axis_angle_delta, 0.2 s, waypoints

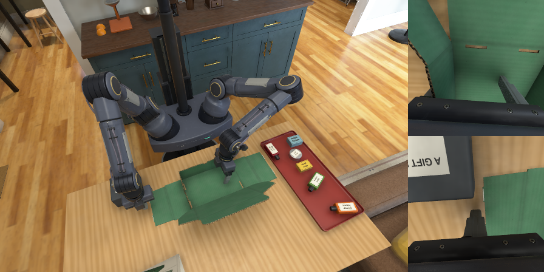R 437 -319 30, 0 0 -100, 0 100 0, 0. L 408 41 15, 3 -17 -98, 100 0 3, 89. Base. Camera 849 -153 901, -60 17 -78, 35 93 -6

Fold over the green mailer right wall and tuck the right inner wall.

right position: 0.0 0.1 -0.5; gripper: 0.0
left position: 0.0 0.1 -0.7; rotation: -0.07 1.00 -0.01 1.3; gripper: 8.8
base: 0.0 0.0 0.0
